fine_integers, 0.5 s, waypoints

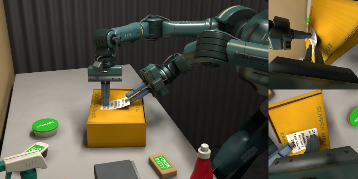R 565 -144 98, 5 17 -98, 97 -25 1, 0. L 481 -131 110, 90 11 -42, -43 12 -89, 10. Base. Camera 760 826 577, -27 -88 -40, -96 29 0
56532,-14389,9847,-23965,-18500,-2225,0,48132,-13096,10988,-14466,15203,-7940,1019,0,0,0

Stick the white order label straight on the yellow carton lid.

56028,-14338,10549,-23954,-18488,-2162,0,46459,-7897,14540,-14468,15231,-7927,5019,7,-11,1
